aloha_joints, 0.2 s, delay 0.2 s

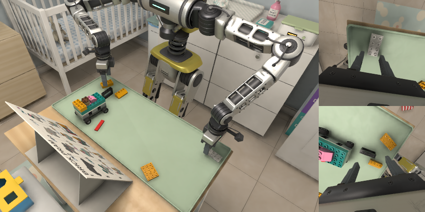R joints 74 37 -94 117 -108 84 -52, 350 -105 113, 0 0 -100, -73 -69 0, 76. L joints 72 95 -112 109 -104 52 110, 257 467 33, 0 0 -100, 100 3 0, 44. Torso joints 456. Base. Camera 789 657 787, -52 -48 -71, -71 71 4
[1.249, 1.657, -1.958, 1.908, -1.816, 0.902, 1.927, 0.40, 1.290, 0.641, -1.643, 2.043, -1.884, 1.465, -0.903, 0.69, 0.456, 0.000, 0.000, 0.000]

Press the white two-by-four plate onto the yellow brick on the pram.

[1.225, 1.620, -1.978, 1.869, -1.821, 0.856, 1.936, 0.40, 1.290, 0.641, -1.643, 2.042, -1.883, 1.465, -0.904, 0.69, 0.456, 0.000, 0.000, 0.000]
